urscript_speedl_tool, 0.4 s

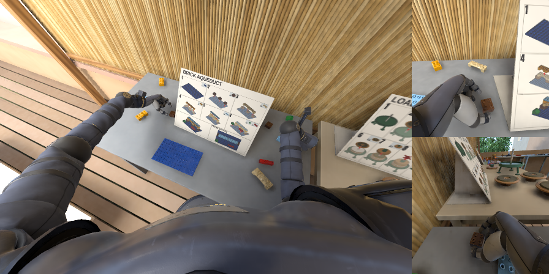R 514 624 353, 39 79 48, 78 0 -63, 23, tips 15 20 125, 15 73 125, 6 44 74, -10 41 66, -22 39 59. L -215 596 526, 60 79 -14, -23 0 -97, 30, tips 15 -16 124, 15 -78 125, 6 -44 74, -10 -40 66, -22 -39 60. Base. Head -8 60. Camera 1385, 0 87 50, 100 0 0

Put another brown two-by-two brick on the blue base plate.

speedl(in_tool([0.000, -0.002, 0.002, 0.00, 0.00, 0.00]), a=5) # right
rq_move(253) # right
set_thumb([0.002, 0.022, -0.003]) # right
set_index([0.002, -0.018, -0.003]) # right
set_middle([0.000, 0.000, -0.003]) # right
set_ring([0.000, 0.000, -0.003]) # right
set_little([0.000, 0.000, 0.000]) # right
speedl(in_tool([0.000, 0.000, 0.000, 0.00, 0.00, 0.00]), a=5) # left
rq_move(177) # left
set_thumb([0.000, 0.000, 0.000]) # left
set_index([0.000, 0.000, 0.000]) # left
set_middle([0.000, 0.000, 0.000]) # left
set_ring([0.000, 0.000, 0.000]) # left
set_little([0.000, 0.000, 0.000]) # left
set_base([0.000, 0.000, 0.000])
set_head([0.00, 0.00])
